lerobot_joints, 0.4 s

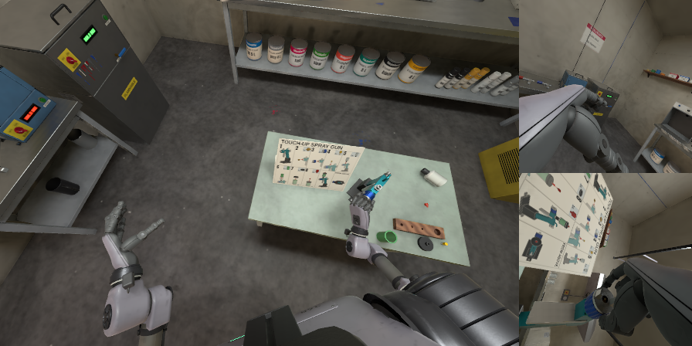R joints -35 27 65 -129 -73 107, 233 -528 199, 45 -89 1, 79 41 46, 21, tips 4 22 123, 23 72 125, 5 45 63, -12 43 56, -28 41 51. L joints -40 23 139 -36 -25 121, 383 286 451, 78 -52 -36, -61 -76 -22, 96, tips 15 12 123, 26 -105 124, 5 -106 125, -16 -106 122, -40 -102 103. Torso joints 711. Base. Head -18 69. Camera 213 -17 958, 34 -11 -93, -31 -95 0
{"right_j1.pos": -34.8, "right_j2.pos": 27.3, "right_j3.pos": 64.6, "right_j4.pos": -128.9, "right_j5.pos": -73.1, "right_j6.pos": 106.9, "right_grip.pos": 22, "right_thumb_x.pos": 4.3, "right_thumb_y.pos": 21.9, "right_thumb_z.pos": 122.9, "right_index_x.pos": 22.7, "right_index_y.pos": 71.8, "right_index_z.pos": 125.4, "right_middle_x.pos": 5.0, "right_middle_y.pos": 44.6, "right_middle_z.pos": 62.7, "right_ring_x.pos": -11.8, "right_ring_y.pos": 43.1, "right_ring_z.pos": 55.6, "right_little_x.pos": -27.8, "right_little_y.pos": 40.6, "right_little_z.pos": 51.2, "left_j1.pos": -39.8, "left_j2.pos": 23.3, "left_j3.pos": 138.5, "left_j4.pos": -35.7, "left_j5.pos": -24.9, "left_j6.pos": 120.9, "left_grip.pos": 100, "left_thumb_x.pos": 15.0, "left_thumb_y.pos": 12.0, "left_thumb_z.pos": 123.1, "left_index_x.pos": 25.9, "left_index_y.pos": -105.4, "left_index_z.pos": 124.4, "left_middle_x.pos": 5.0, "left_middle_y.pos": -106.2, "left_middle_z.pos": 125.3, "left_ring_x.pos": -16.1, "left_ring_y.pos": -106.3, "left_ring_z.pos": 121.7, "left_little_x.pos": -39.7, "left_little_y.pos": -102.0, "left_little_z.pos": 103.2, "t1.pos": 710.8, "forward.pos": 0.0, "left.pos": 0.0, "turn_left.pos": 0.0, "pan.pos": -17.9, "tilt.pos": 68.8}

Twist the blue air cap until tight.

{"right_j1.pos": -34.1, "right_j2.pos": 26.9, "right_j3.pos": 63.5, "right_j4.pos": -128.9, "right_j5.pos": -74.1, "right_j6.pos": 108.0, "right_grip.pos": 25, "right_thumb_x.pos": 5.0, "right_thumb_y.pos": 20.4, "right_thumb_z.pos": 122.9, "right_index_x.pos": 22.7, "right_index_y.pos": 72.4, "right_index_z.pos": 125.4, "right_middle_x.pos": 5.0, "right_middle_y.pos": 44.3, "right_middle_z.pos": 63.3, "right_ring_x.pos": -11.8, "right_ring_y.pos": 43.1, "right_ring_z.pos": 55.5, "right_little_x.pos": -27.6, "right_little_y.pos": 40.7, "right_little_z.pos": 51.2, "left_j1.pos": -39.8, "left_j2.pos": 23.2, "left_j3.pos": 138.6, "left_j4.pos": -35.6, "left_j5.pos": -25.0, "left_j6.pos": 120.8, "left_grip.pos": 100, "left_thumb_x.pos": 15.0, "left_thumb_y.pos": 11.9, "left_thumb_z.pos": 123.1, "left_index_x.pos": 25.9, "left_index_y.pos": -105.4, "left_index_z.pos": 124.4, "left_middle_x.pos": 5.0, "left_middle_y.pos": -106.2, "left_middle_z.pos": 125.3, "left_ring_x.pos": -16.1, "left_ring_y.pos": -106.3, "left_ring_z.pos": 121.7, "left_little_x.pos": -39.7, "left_little_y.pos": -102.0, "left_little_z.pos": 103.2, "t1.pos": 710.7, "forward.pos": 0.0, "left.pos": 0.1, "turn_left.pos": 0.0, "pan.pos": -17.8, "tilt.pos": 68.8}
